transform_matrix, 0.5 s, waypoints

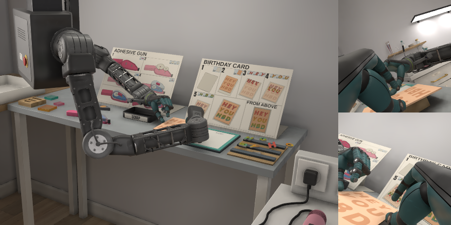R 489 -273 915, 29 72 -64, 44 49 75, 13, tips 13 27 124, 15 65 125, 7 44 74, -10 40 66. L 429 -180 916, -3 -77 -64, -19 63 -75, 15, tips 16 -25 125, 15 -66 126, 6 -44 74, -10 -40 66. Base. Camera -363 -1582 1435, 48 83 -30, 87 -49 3
right matrix: -0.852 0.439 0.286 0.489 0.494 0.492 0.717 -0.273 0.173 0.752 -0.636 0.915; gripper: 0.013; thumb: 0.013 0.027 0.124; index: 0.015 0.065 0.125; middle: 0.007 0.044 0.074; ring: -0.010 0.040 0.066
left matrix: -0.981 -0.191 -0.033 0.429 -0.096 0.629 -0.771 -0.180 0.168 -0.753 -0.636 0.916; gripper: 0.015; thumb: 0.016 -0.025 0.125; index: 0.015 -0.066 0.126; middle: 0.006 -0.044 0.074; ring: -0.010 -0.040 0.066
base: 0.000 0.000 0.000

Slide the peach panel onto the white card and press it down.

right matrix: -0.852 0.439 0.285 0.488 0.493 0.490 0.718 -0.272 0.176 0.753 -0.634 0.920; gripper: 0.011; thumb: 0.019 0.029 0.124; index: 0.014 0.066 0.125; middle: 0.006 0.043 0.074
left matrix: -0.982 -0.189 -0.031 0.430 -0.096 0.626 -0.774 -0.182 0.165 -0.757 -0.632 0.922; gripper: 0.000; thumb: 0.014 -0.031 0.123; middle: 0.006 -0.044 0.075; ring: -0.010 -0.040 0.067
